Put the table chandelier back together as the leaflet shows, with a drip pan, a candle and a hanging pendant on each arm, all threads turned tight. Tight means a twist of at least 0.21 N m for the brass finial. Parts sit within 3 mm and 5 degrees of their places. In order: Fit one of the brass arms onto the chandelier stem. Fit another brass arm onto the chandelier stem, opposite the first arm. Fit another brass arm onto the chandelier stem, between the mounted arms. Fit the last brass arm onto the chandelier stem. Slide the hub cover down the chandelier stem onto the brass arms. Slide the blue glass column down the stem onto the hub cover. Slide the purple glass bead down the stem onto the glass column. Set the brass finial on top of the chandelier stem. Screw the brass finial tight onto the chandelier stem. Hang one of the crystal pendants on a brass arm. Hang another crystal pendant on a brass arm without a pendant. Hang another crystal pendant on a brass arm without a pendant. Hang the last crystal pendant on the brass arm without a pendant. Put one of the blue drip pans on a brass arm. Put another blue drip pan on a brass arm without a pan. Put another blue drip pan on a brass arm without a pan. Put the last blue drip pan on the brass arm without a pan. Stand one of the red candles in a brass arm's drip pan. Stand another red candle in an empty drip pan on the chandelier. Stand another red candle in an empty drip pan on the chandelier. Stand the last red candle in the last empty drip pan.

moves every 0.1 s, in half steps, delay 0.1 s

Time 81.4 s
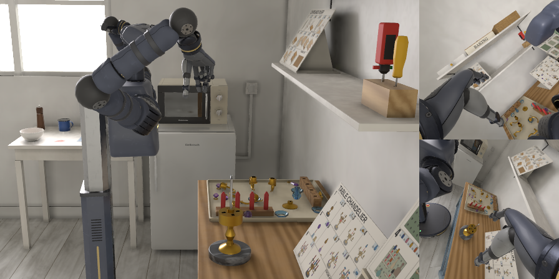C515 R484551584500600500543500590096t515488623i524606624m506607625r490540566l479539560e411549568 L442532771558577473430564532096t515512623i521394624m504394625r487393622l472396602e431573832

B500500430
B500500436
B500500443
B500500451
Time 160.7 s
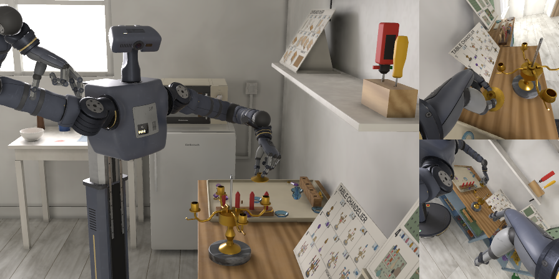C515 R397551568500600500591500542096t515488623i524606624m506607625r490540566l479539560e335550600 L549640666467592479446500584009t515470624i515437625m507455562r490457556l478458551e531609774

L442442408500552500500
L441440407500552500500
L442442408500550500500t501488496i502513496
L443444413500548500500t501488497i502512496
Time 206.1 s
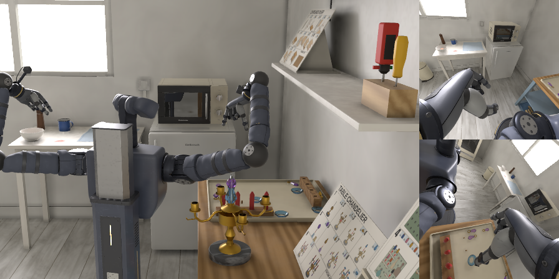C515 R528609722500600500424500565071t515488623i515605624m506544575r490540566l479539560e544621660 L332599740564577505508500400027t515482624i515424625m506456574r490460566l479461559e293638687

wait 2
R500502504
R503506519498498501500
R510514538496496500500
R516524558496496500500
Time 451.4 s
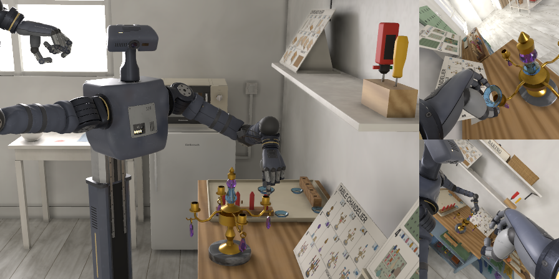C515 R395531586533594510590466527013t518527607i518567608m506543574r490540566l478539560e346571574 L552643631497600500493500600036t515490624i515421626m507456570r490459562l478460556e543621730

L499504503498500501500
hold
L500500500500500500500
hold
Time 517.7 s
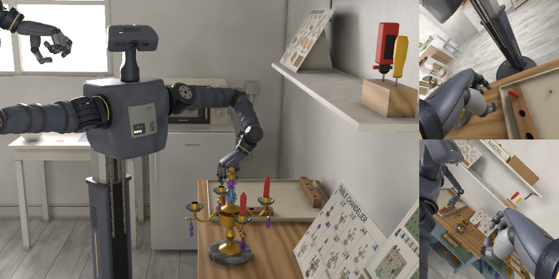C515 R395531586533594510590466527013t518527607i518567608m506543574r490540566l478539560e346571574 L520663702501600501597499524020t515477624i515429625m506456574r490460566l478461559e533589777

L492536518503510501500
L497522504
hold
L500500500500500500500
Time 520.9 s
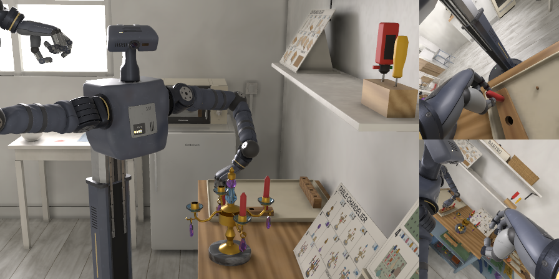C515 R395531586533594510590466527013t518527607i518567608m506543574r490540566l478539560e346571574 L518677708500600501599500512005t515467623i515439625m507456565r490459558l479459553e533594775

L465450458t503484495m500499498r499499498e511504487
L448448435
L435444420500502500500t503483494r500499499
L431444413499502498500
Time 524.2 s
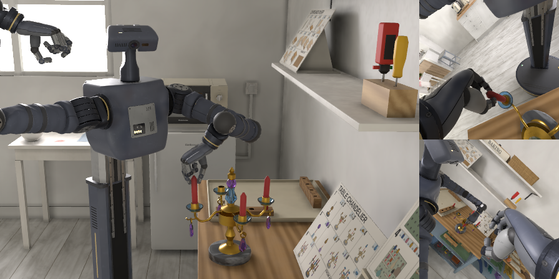C515 R395531586533594510590466527013t518527607i518567608m506543574r490540566l478539560e346571574 L490631617504600501600496506006t517468624i515439625m507455563r490457556l478458551e540605683

Lt501481493i503518493
hold
L500500500
L500502500
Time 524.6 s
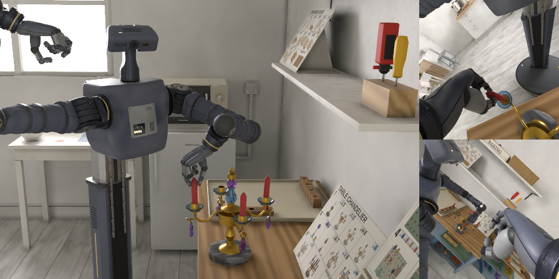C515 R395531586533594510590466527013t518527607i518567608m506543574r490540566l478539560e346571574 L490632617504600501600496506005t516468624i515439625m507455563r490457556l478458551e540605684

L500510500
L500516500
L501520502
L501518502t501486495i502514495
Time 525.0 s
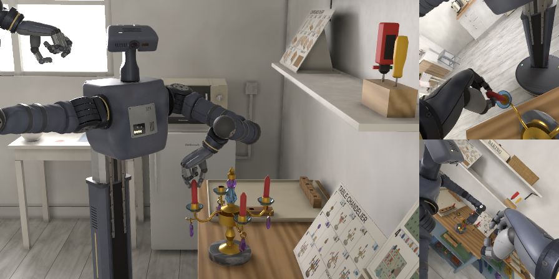C515 R395531586533594510590466527013t518527607i518567608m506543574r490540566l478539560e346571574 L490634617504600501600496506005t516467624i515439625m507455563r490457556l478458551e540606684

L500510500t500495499i501505499
Lt500501500i500499500
Lt500502500i500498500
Lt500503500i500497500
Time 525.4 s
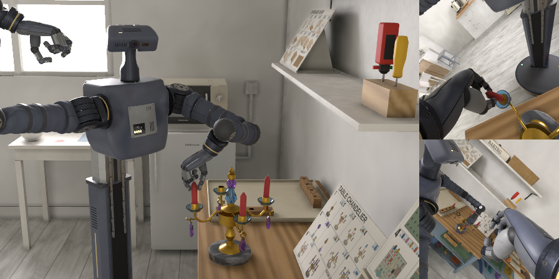C515 R395531587533594510590466527013t518527607i518567608m506543574r490540566l478539560e346571574 L490636617504600501600495506007t516469624i515438625m507455563r490457556l478458551e539608684

Lt500503500i500497500
hold
Lt500503500i500498500m500501505r500502504l500500502
Li500498500m500502507r500501504l500501503
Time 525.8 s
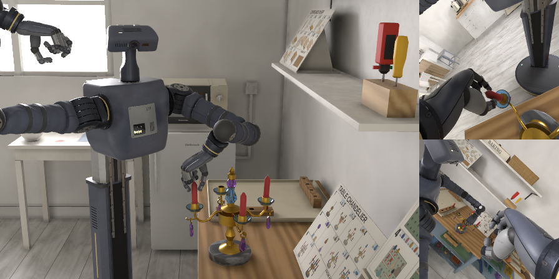C515 R395531586533594510590466527013t518527607i518567608m506543574r490540566l478539560e346571574 L490637617504600501600495506012t516472624i515434625m507455563r490457556l478458551e539608685

Lm500501508r500503504
Lm500502504r500501505l501502505
Li499499500m500501503r500501505l500501503
Lm500500502l500500503
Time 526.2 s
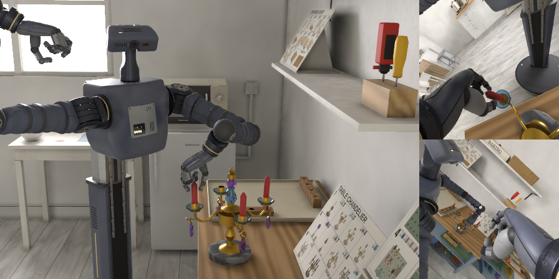C515 R395531586533594510590466527013t518527607i518567608m506543574r490540566l478539560e346571574 L490637617504600501600495506014t516474624i515432625m507457571r490460561l478460555e539608685

L500496500l500500502
L500480500t499501501m500499502r500500502
L503462505501498502500
L516460521501496502500l501500501
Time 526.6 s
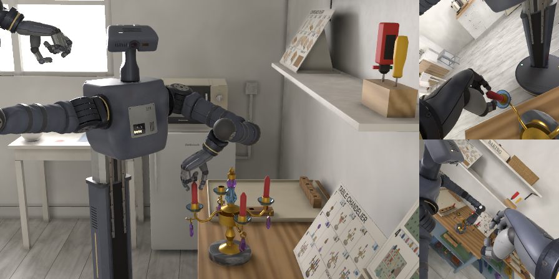C515 R395531586533594510590466527013t518527607i518567608m506543574r490540566l478539560e346571574 L490634617504600501600496506015t515475624i515431625m507457573r490460566l478460558e540606684

L532470542500492500500m499499501
L552494565500488500500l500501501
L564520583501486502500
L571530591499484503500e529512623
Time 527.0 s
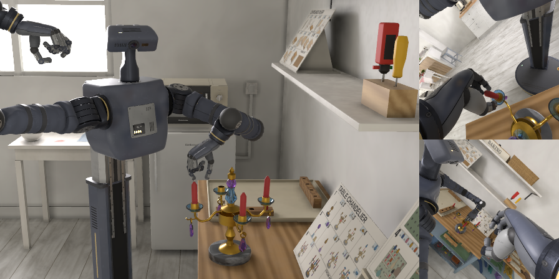C515 R395531586533594510590466527013t518527607i518567608m506543574r490540566l478539560e346571574 L499630628504600502599496513016t515475625i515431625m506457574r490460566l479461559e546607700

L573532594499484503500t500501500i500499501
L574532596501484502500i500499500
L573534594501482502500
L575532594500482500500
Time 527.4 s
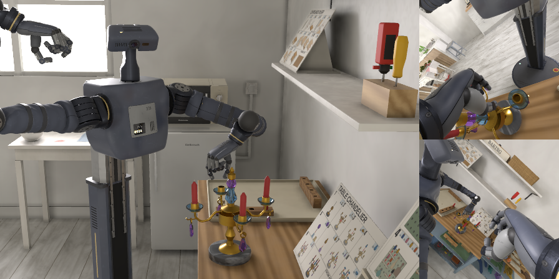C515 R395531586533594510590466527013t518527607i518567608m506543574r490540566l478539560e345571574 L513636646502600501597498524017t515476625i515430626m506456574r490460566l478461560e549608722

L576532595500484500500
L574532596501484502500
L574532596501482502500t500501500e473462604
L575532594500482500500
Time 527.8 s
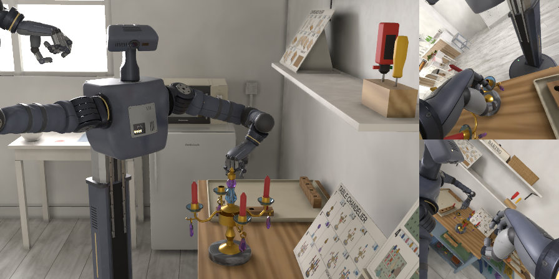C515 R395531586533594510590466527013t518527607i518567608m506543574r490540566l478539560e345571574 L529643667501600501593499537018t515476625i515430625m506456574r490460566l478461560e545605749

L575534594500484500500i500499500
L574534596500484500500
L574532596500482500500
L575534594500482500500
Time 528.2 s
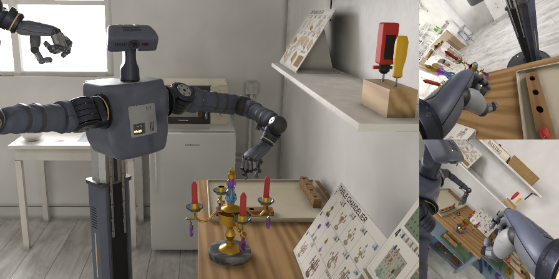C515 R395531586533594510590466527013t518527607i518567608m506543574r490540566l478539560e345571574 L546651688500600500587500549019t515477625i515429625m506456574r490460566l478461560e538595768

L570540589500484500500
L554556568500488500500
L536568544500492500500
L517562523
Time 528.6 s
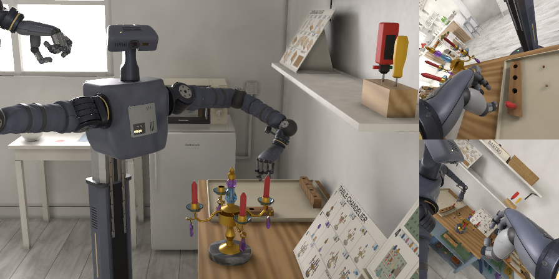C515 R395531587533594510590466527013t518527607i518567608m506543574r490540566l478539560e345571574 L561660707499600500581501559019t515477625i515429625m506456574r490460566l478461560e534590775

L504546507
L500522500502500499500
hold
hold
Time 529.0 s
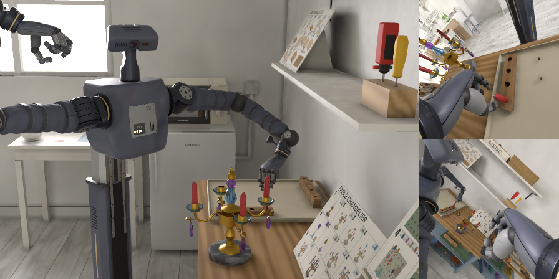C515 R395531586533594510590466527013t518527607i518567608m506543574r490540566l478539560e346571574 L563671710499600500580501560019t515477625i515429625m506456574r490460566l478461560e535594773

hold
L499514498500502500500
L499530498502502499500
L499536498
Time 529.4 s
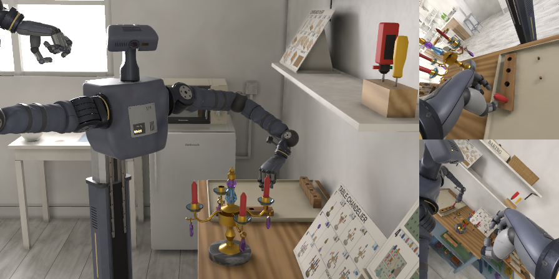C515 R395531586533594510590466527013t518527607i518567608m506543574r490540566l478539560e346571574 L563673710499600500580500560019t515477625i515429625m506456574r490460566l478461560e535596772

L500536500499502498500
L498528501
L498518501500500500500
L500510500
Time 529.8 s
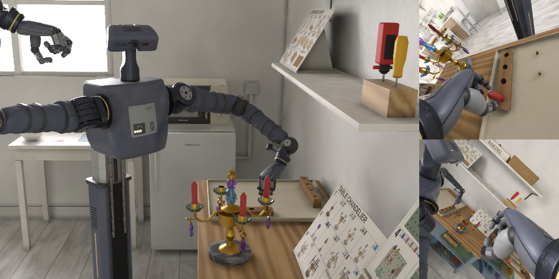C515 R395531586533594510590466527013t518527607i518567608m506543574r490540566l478539560e346571574 L563679710500600501581500559019t515477625i515429625m506456574r490460566l478461560e535598771

hold
hold
Lt501495500i500503500
Lt500494500i500510500
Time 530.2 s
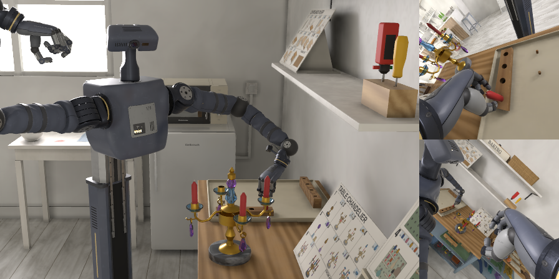C515 R395531586533594510590466527013t518527607i518567608m506543574r490540566l478539560e346571574 L563680710500600501581500559019t515477625i515429625m506456574r490460566l478461560e535599771

Lt500494500
Lt500495500i500505500
Lt500496499i500503499
Lt501486496i502512496m500500498r500500498l501499498
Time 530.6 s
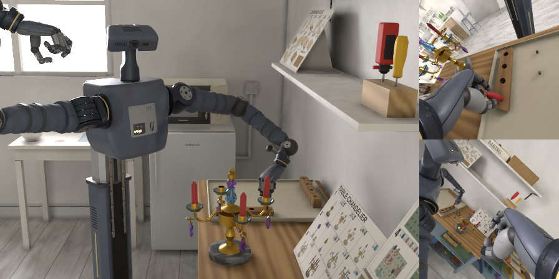C515 R395531586533594510590466527013t518527607i518567608m506543574r490540566l478539560e346571574 L563680710500600501581500559008t515470625i515437625m506456574r490460566l478461560e535599771

Lt502478492i504522492m500500497r500500497
Lt502477492i504523491m500500497l501499497
Lm500500497r500500497
Lt502479493i503520492m500500497r500500497l500500498
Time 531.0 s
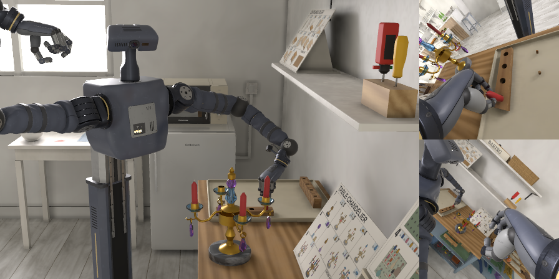C515 R395531586533594510590466527013t518527607i518567608m506543574r490540566l478539560e346571574 L563680710500600501581500559005t515468624i516439625m506456571r490460563l479460557e535599771

Lt502481493i503518493m500500497l500500498
L500496500t502483494i503515494m500500497r500500497l500500498
L500478500t502485495i502514495m500500497l500499498
L498458497t502486496m500500497r500500497l500499498
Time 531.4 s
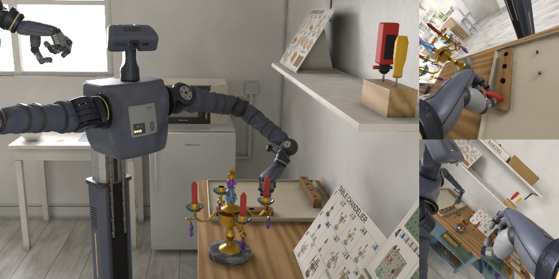C515 R395531586533594510590466527013t518527607i518567608m506543574r490540566l478539560e346571574 L563679710500600501581500559005t515468624i516439625m506456568r491460560l479460555e535599771

L479446479500504500500m500500497r500499497l500499498
L462440460500506500500m500500497l500499498
L446434441498510501500
L436428430498512501500m500499498r499499499l500499498e508490493
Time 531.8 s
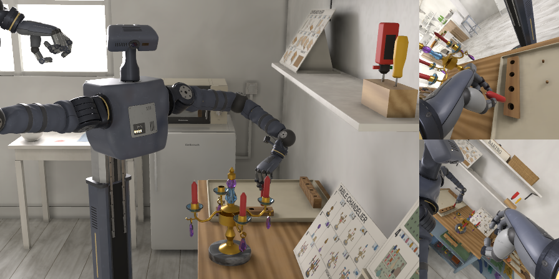C515 R395531586533594510590466527013t518527607i518567608m506543574r490540566l478539560e346571574 L557667703500600500582500557006t515468624i515439625m506456564r491459557l478459552e535594773

L431426424498512501500
L430424422498512501500
L428424423498514501500r500498499
L428424423498514501500
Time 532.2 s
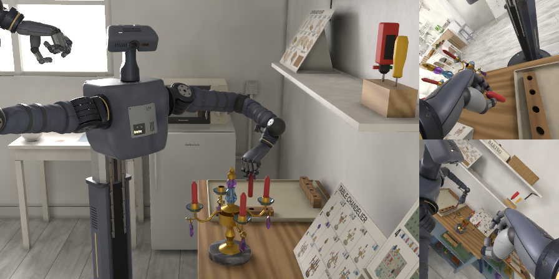C515 R395531586533594510590466527013t518527607i518567608m506543574r490540566l478539560e346571574 L542651687501600499588500548006t515468624i515439625m506455563r490458556l478458551e538594769

L430426422498512501500
L430426422498512501500
L431426424498512501500e535514410
L434430427498512501500e533506406
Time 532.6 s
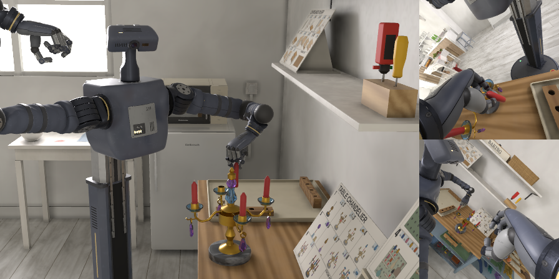C515 R395531586532594510590466527013t518527607i518567608m506543574r490540566l478539560e346571574 L526634670501600498592500539006t515468624i515439625m506455563r490457556l478458550e544600756

L442448436498512501500e525504413
L451470449498510501500
L471500468
L489524488
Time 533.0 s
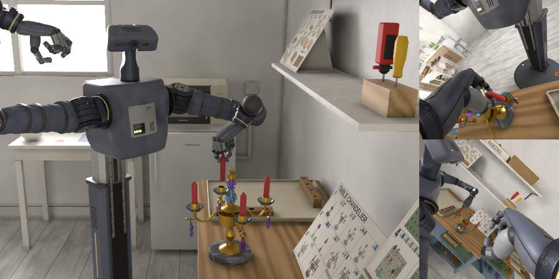C515 R395531586533594510590466527013t518527607i518567608m506543574r490540566l478539560e346571574 L514624656501600497595500532006t515468624i515439625m506455563r490457556l478458550e550601736

L497522499
hold
hold
hold
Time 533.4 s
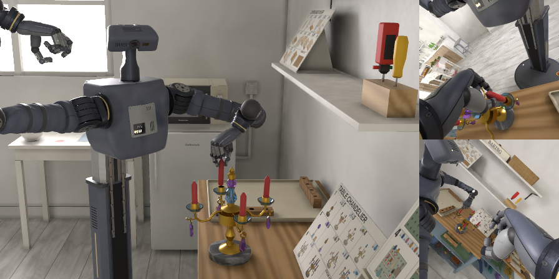C515 R395531587532594510590466527013t518527607i518567608m506543574r490540566l478539560e346571574 L513628656500600497595501532006t515468624i515439625m506455563r490457556l478458550e549603735

hold
hold
hold
hold
L501506502501500497500
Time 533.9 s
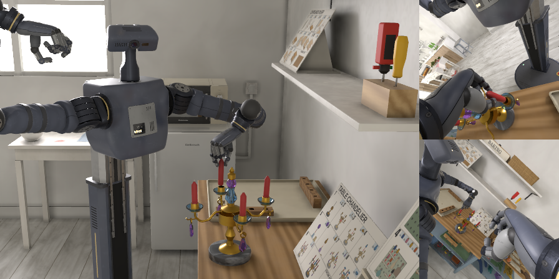C515 R395531586533594510590466527013t518527607i518567608m506543574r490540566l478539560e346571574 L513628656500600497595501532006t515468624i515439625m506455563r490457556l478458550e549603735

L501512502504500495500
hold
L500502500
L500506500
